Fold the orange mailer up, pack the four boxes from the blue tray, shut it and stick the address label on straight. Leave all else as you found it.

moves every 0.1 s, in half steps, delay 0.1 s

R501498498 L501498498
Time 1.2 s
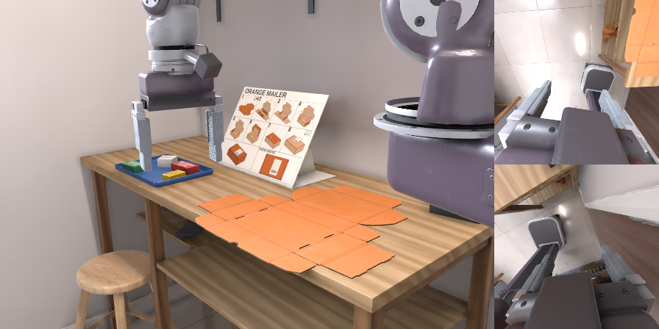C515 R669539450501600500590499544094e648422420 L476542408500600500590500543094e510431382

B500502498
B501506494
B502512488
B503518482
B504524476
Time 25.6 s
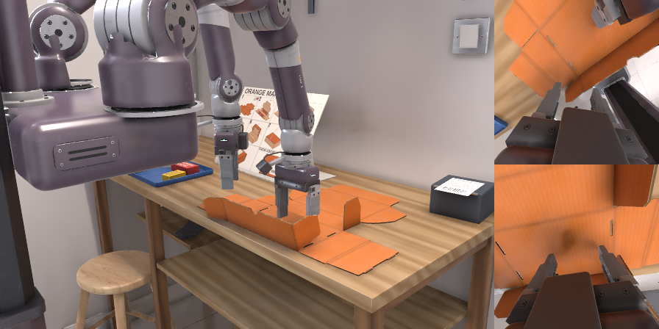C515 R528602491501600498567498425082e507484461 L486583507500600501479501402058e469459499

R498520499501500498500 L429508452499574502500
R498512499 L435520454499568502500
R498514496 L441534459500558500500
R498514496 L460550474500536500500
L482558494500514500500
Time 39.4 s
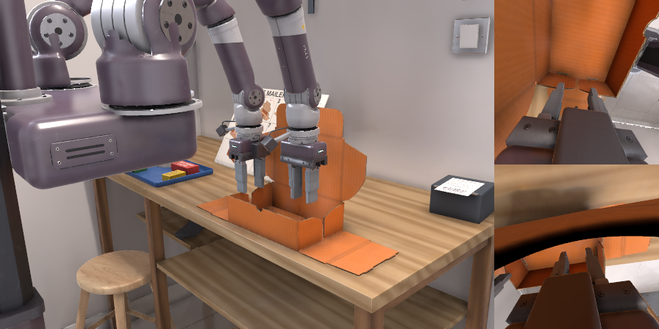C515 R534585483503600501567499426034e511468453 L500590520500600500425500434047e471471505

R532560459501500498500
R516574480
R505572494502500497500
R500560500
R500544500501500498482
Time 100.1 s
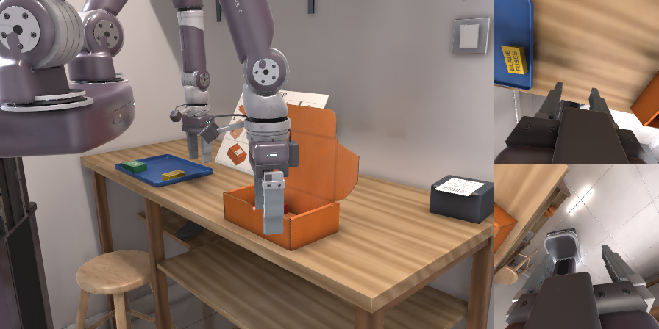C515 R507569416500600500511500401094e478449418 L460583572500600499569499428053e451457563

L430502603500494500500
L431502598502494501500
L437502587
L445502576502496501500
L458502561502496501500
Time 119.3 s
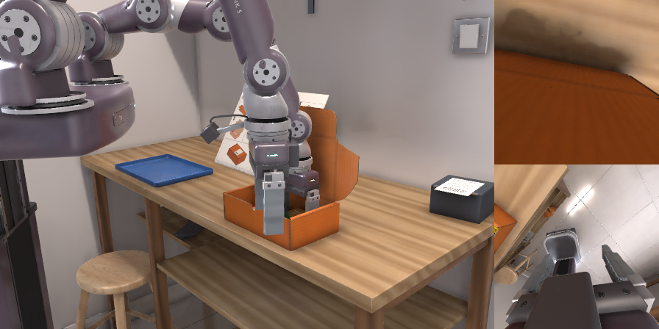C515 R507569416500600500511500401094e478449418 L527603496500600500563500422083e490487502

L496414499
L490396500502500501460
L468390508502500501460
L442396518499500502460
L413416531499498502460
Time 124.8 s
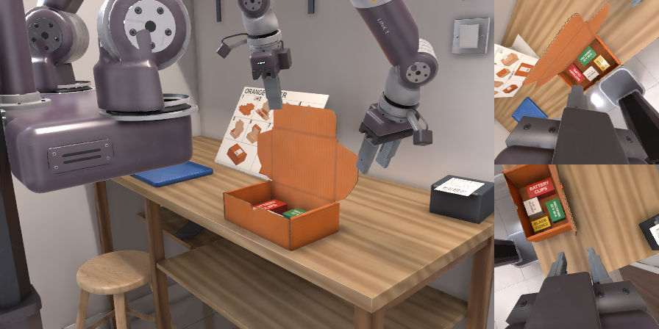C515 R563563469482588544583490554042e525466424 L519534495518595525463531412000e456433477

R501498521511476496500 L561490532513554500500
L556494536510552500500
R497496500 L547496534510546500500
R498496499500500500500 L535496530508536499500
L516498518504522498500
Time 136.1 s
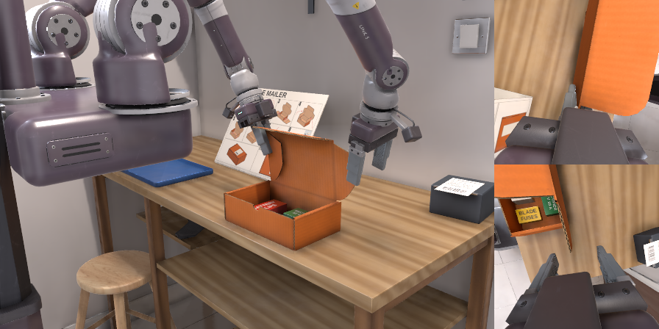C515 R563569474500595530575480563076e520465432 L513568528533590472425507434007e462461518

R544480532482504471500
R529486528488504480500
R513492515494502488500
hold
hold
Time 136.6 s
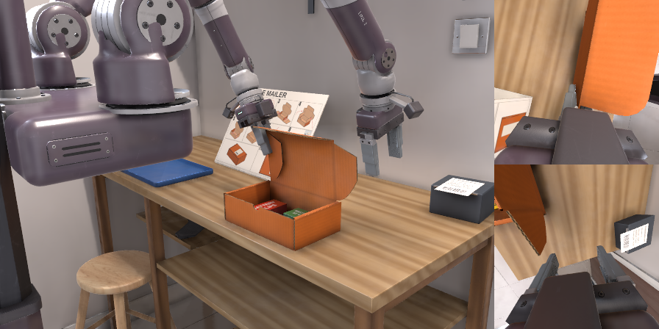C515 R573565480521596518572473563076e518464439 L514568528533590472425507434007e462461518

hold
R489498507
R482498514
R478498516
R479498511
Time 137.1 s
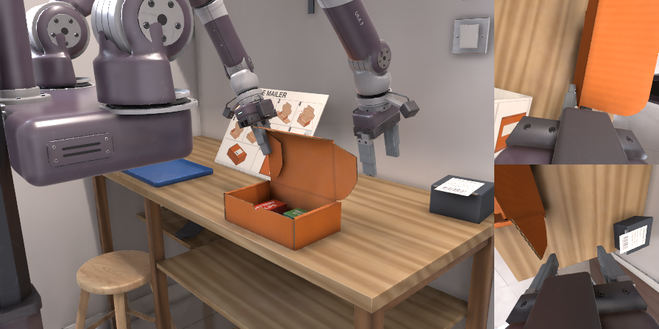C515 R571565481521596518572472563076e517464440 L513568528533590472425507434007e462461518

R482498506
R483500502
R480500500
R474500495
R469502491
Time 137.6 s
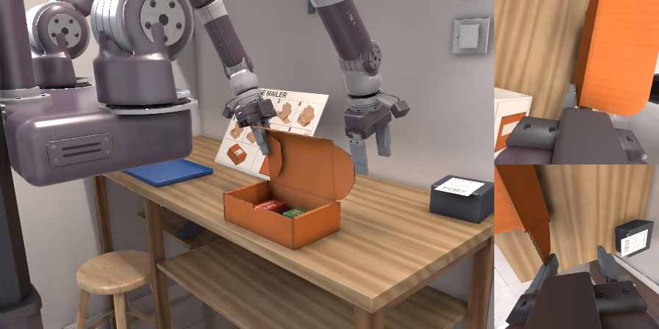C515 R568566482521596518571472564076e515462440 L513568528533590472425507434007e462461518

R466502491500502503500
R461502492503502510500
R458502495506500518500
R457500500511498524500
R455498503513496528500
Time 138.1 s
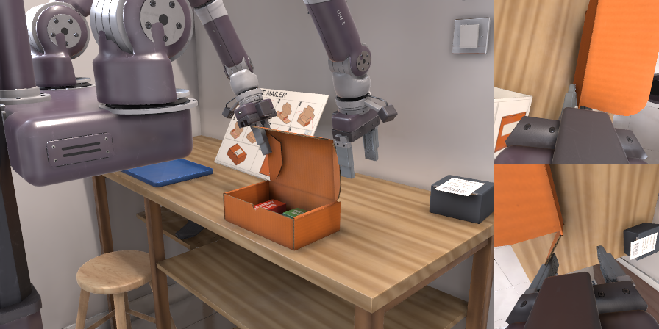C515 R559567480516597520572475564076e513460439 L513568528532590472425507434007e462461518

R457496507514496531500
R460496515514494531500
R465498526512496527500
R471502531510498523500
R474504530511498519500
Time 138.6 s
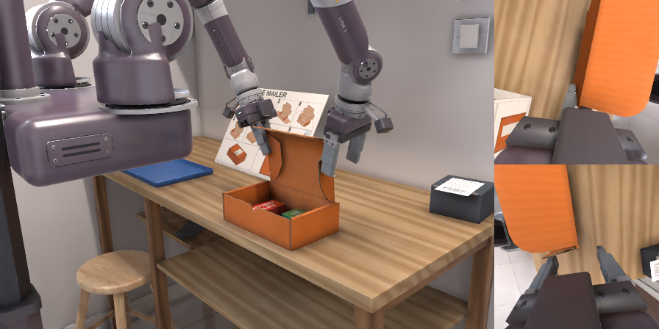C515 R549567483491595530574486566076e515462437 L513568528532590472425507435007e462461518

R475506526513498515488
R485506519511500511500
R499504512505500509468
R507502508501500506500
R511500509498500503500
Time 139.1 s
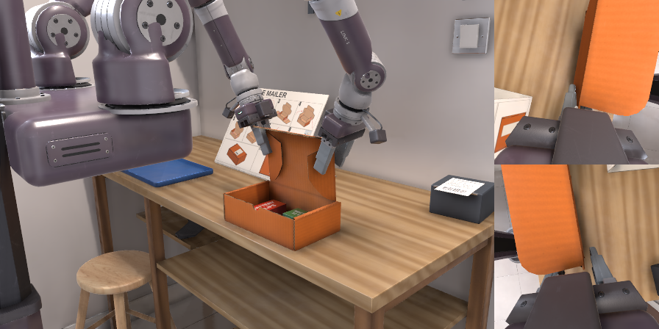C515 R545569488478590537575491566035e518467439 L513568528532590472425507434007e462461518

R508498506
hold
R499498502
R499498502501502498467
hold
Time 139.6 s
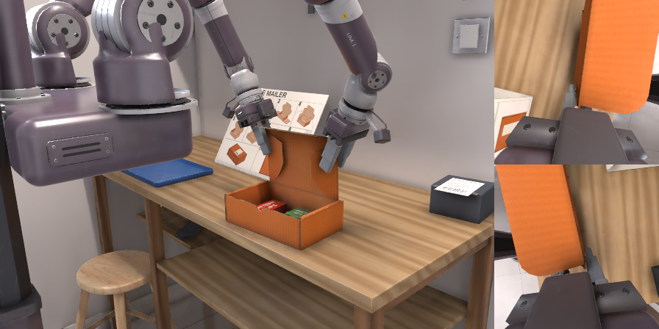C515 R547569490477591535575493566033e519469440 L513568528533590473425507434007e462461518

R498498499 L498500496500500500500
hold
hold
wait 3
R497500498500500500525 L500500500500500500525
hold
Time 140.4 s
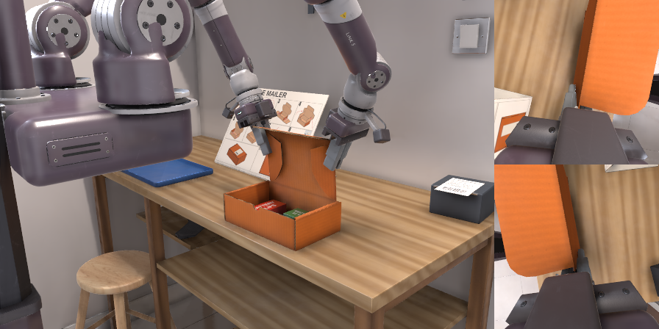C515 R547569490477590536575493565007e519469439 L513568528533590472425507434007e462461518

hold
hold
R499492494501498498500 L493492499501500498500
R501482486505498497500 L484484500505498497500
R508474473507498495500 L473474509507498495500
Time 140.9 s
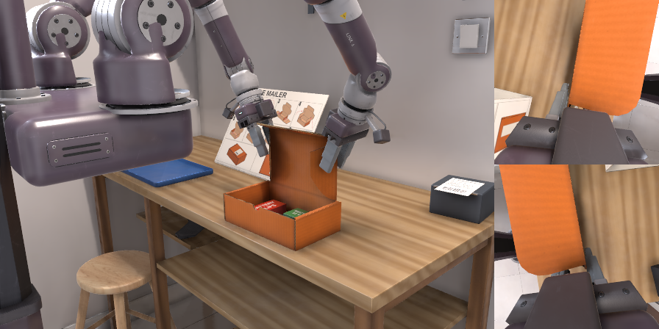C515 R547569489477591536575493566032e519468439 L513568528533590472425507434032e462461518

R518468464 L466468521
R514474450497506500500 L474464536503500500468
R492488438492518504500 L495466545503500505500
R473500428488528509500 L524468534510498510500
R464502423488532509500 L555474505516498518500
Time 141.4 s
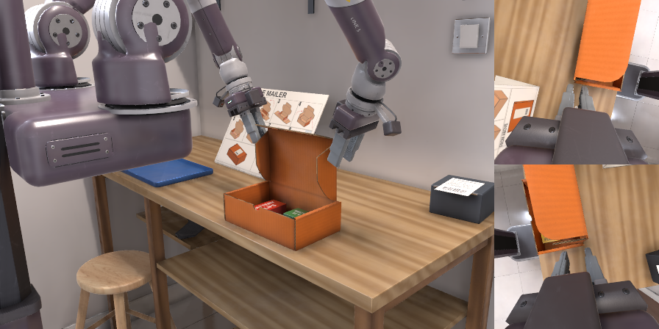C515 R548563477481591537580492560032e517460430 L508560536533592477426510434000e457454519

R452508422480542512468 L573480471521498519500
R434516418466562517500 L572488444522496520500
R414526428459580516500 L562496434516498515500
R398534448457590510500 L555498436509498507500
R394536476462586503500 L545500446
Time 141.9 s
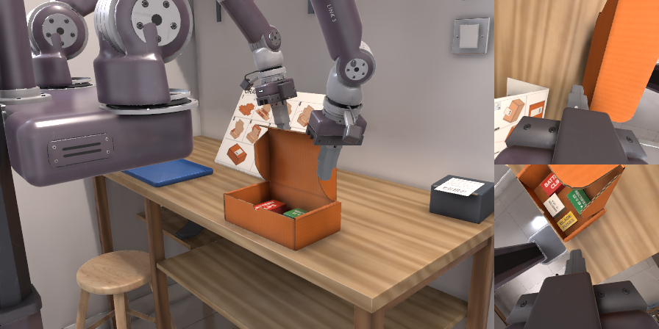C515 R535566459486595526598510518000e511452426 L524557528519598492425509434000e468455507

R401532504472572496500 L536500457500500500500
R408530520479560494500 L522498472
R412528528481558492500
R418526533483556492500 L501498496
R429522539485550493500
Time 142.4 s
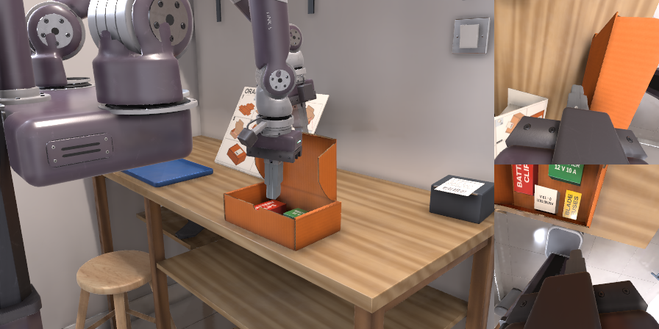C515 R510575460500600507588504453000e499450443 L533557518517598493425509434000e472457501

R445518538489542494500
R458514534491532495500
R473510525494522498500
R486506512
R496500505502502501500
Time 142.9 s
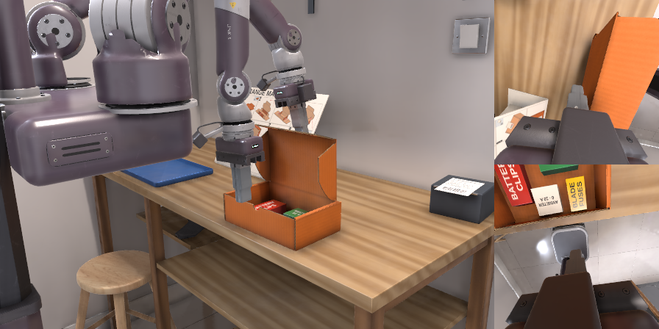C515 R497580468506600496567493426000e490453465 L533557519518598493425509434000e472457501

hold
hold
R502488504 L485498490
R504476508 L469500478
R504474508e499480489 L450506461
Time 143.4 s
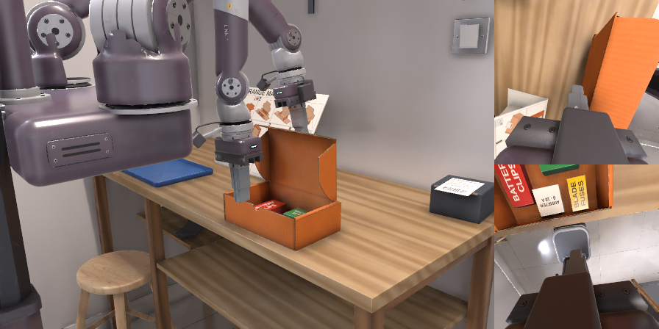C515 R497578469506600497566494426000e490451465 L531557517518598493426509434000e472455500

R504478508 L441516452
R499482502500500500500 L454554461496500505500
L481580482494500508500
L497592498493500509500
L502578504493500509500
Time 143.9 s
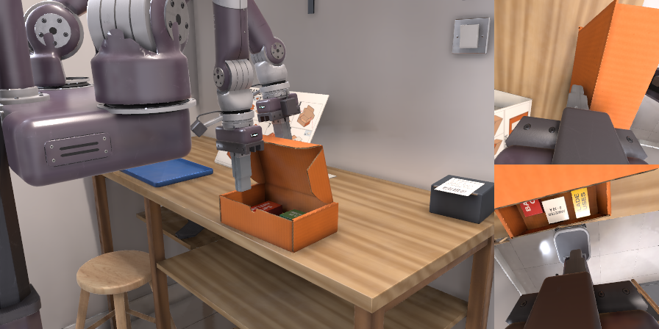C515 R498574470506600496566493426000e489449463 L522569509515598491425505434000e474461500

R498500499 L503562505
L503548502496500502500
L502534501
hold
hold
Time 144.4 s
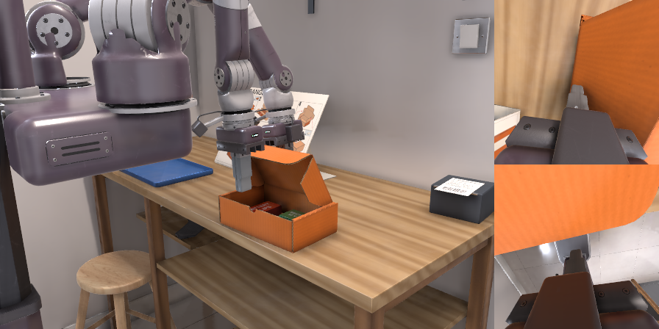C515 R498574471506600496566493426000e489449463 L524580511512598487425500434000e477470502

hold
hold
hold
hold
R498500496
hold
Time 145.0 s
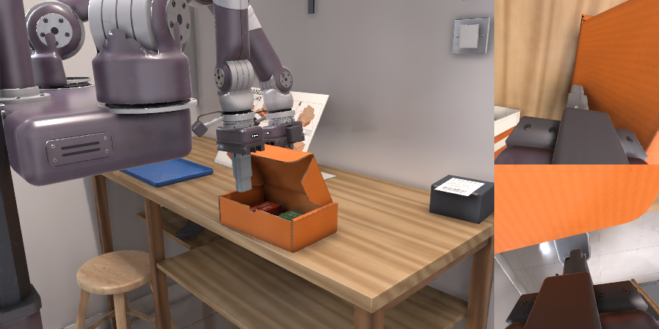C515 R498575470506600496566493426000e489449463 L524580511512598487425501434000e477470502

hold
hold
L492512494
L487518490
hold
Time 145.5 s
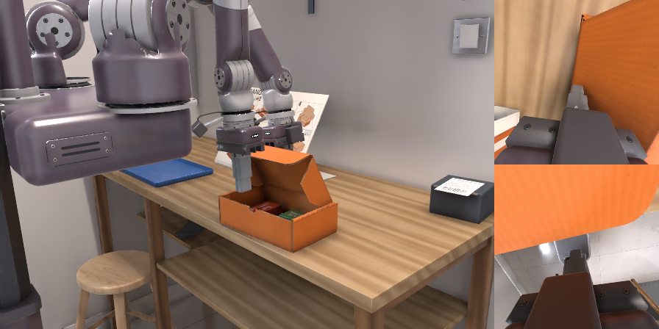C515 R498575470506600496566493426000e489449463 L523581511512598487425501434000e477470502

hold
hold
R503498500 L494512495
R507498501500496500500 L492516494
R513496503 L492516494
